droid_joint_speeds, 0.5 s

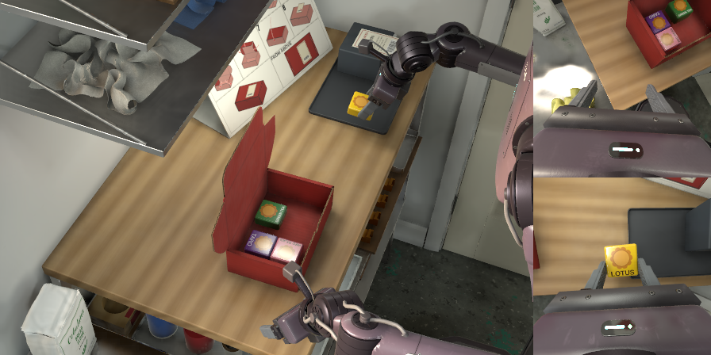R joints -21 13 19 112 -40 -64 31, 410 -350 933, 40 -10 -91, -2 -100 10, 55. L joints -23 23 6 109 -47 -37 22, 411 221 915, 48 -32 -82, -56 -83 -1, 89. Torso joints 907. Base. Camera 206 915 2135, 22 -62 -76, -94 -33 0

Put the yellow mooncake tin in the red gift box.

[0.35, 0.08, -0.90, -0.04, 0.57, -0.45, 0.20, 0.55, -0.01, 0.00, 0.00, 0.01, 0.00, 0.00, 0.00, 0.19, 0.000, 0.000, 0.000, 0.000]
